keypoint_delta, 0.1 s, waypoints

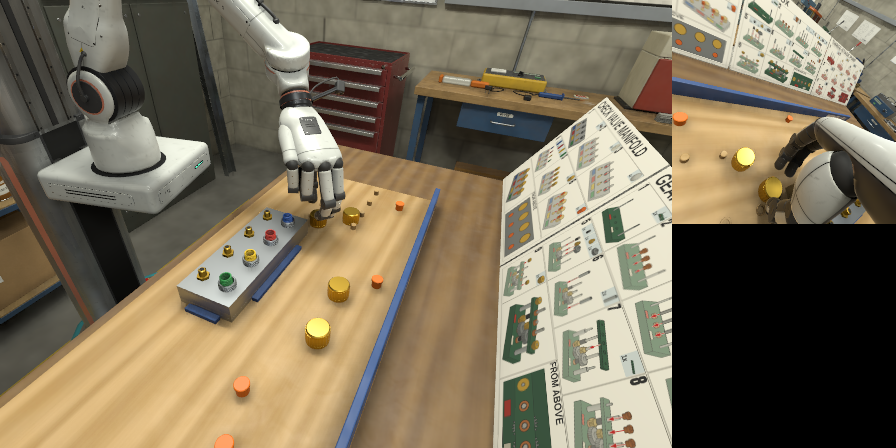R -14 388 621, -1 100 0, 43 0 -90, 43, tips 21 34 176, 34 98 178, 9 98 178, -14 57 94, -30 55 85. Base. Camera 454, 3 58 82, 100 -6 0

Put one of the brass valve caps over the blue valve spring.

R499523501503500496499500504t500502500i500497500m500498500r500500500l500500500 B500500500
